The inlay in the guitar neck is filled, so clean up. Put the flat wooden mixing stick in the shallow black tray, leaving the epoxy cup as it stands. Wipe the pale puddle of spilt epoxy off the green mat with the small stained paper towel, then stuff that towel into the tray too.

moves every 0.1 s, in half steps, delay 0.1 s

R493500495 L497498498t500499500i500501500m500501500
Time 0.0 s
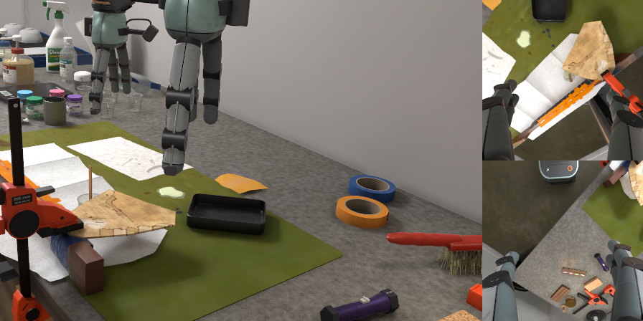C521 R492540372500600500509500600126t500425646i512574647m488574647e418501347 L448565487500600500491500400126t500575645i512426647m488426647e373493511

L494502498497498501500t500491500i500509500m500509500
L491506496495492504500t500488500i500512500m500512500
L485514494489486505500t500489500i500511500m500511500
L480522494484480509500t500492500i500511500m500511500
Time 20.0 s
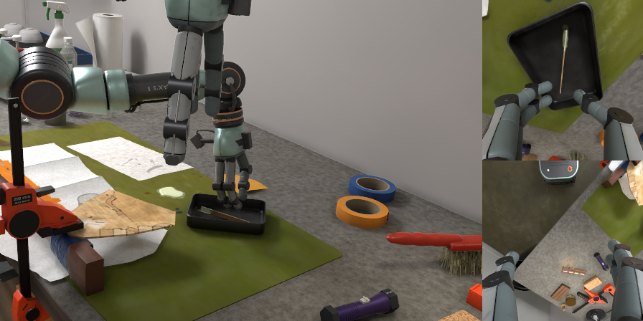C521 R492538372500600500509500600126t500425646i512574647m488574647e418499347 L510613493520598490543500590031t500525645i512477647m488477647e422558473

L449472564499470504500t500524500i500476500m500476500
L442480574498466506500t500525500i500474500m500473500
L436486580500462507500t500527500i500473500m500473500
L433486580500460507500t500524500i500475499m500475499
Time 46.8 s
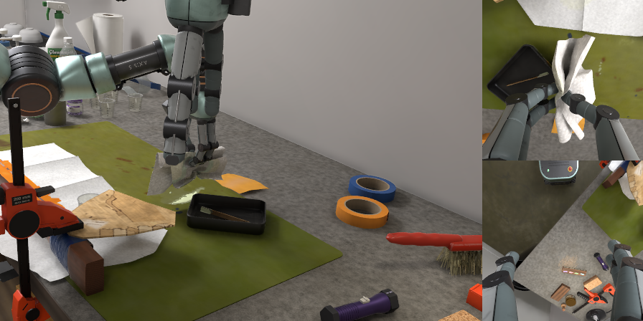C521 R492538372500600500509500600126t500425646i512574647m488574647e419500347 L487601509500600500432500573000t500506642i512491645m488492645e412561485

hold
L496506499500498500500
L495516504500496500500
L493530510500492500500
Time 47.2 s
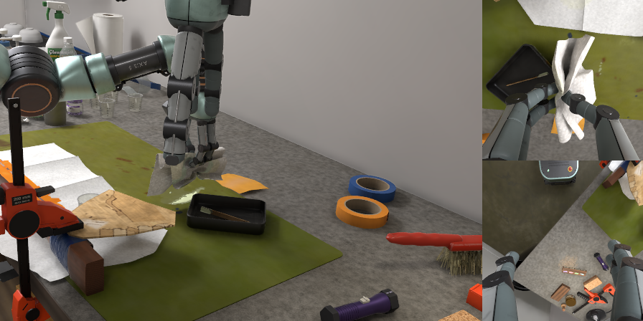C521 R492538372500600500509500600126t500425646i512574647m488574647e419499347 L486602510500600500431500573000t500506642i512491645m488492645e412561485

L493538514500490500500
L491536513500492500500
L489530512
L488526514
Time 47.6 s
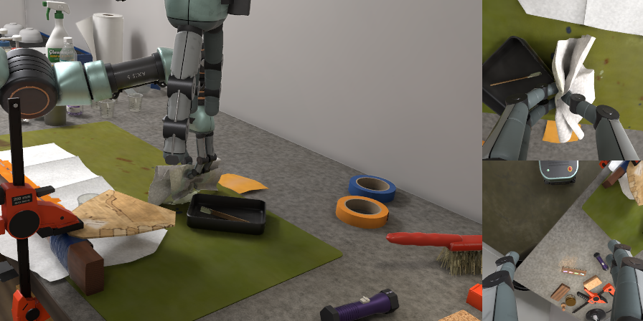C521 R492538373500600500509500600126t500425646i512574647m488574647e418498347 L486609513500600499427500569000t500506642i512491645m488492645e411563486

L488524514
L487524513
L487526513
L488526514
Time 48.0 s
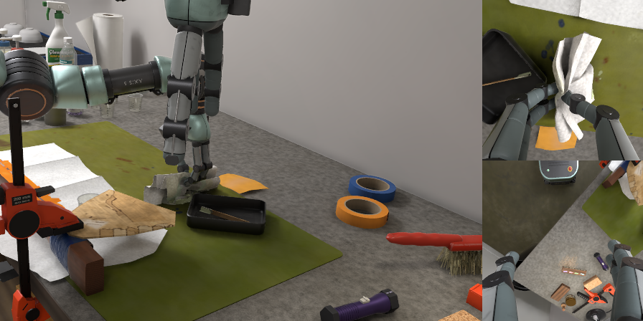C521 R492538372500600500509500600126t500425646i512574647m488574647e418498347 L484614515500600499427500569000t500506642i512491645m488492645e409564487

L488524514
L487524513
L488524511
L490516508
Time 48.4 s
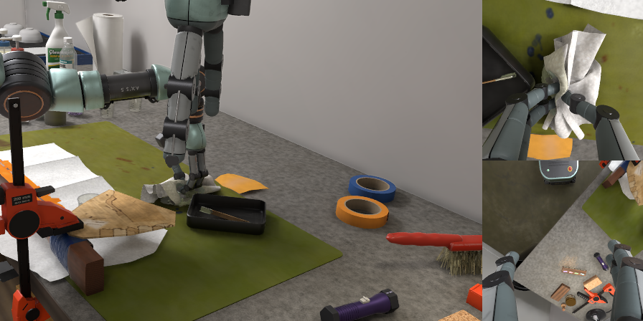C521 R492538372500600500509500600126t500425646i512574647m488574647e418498347 L482621519500600500427500569000t500506642i512491645m488492645e408565487

L491510503
L492504497
L496498492
L498496492
